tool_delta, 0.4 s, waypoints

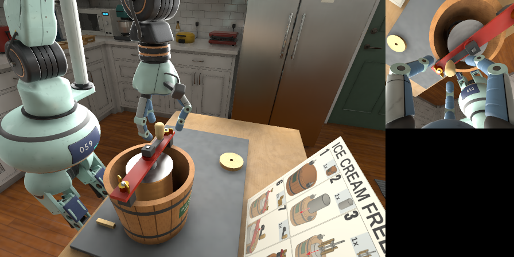R -70 244 402, 0 100 0, -100 0 -6, 70, tips 0 -43 147, 37 21 146, -37 22 146. Base. Camera 499, 1 53 85, 100 -2 0

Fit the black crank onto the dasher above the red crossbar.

R492510442500500500501t500499500i500500500m500500500
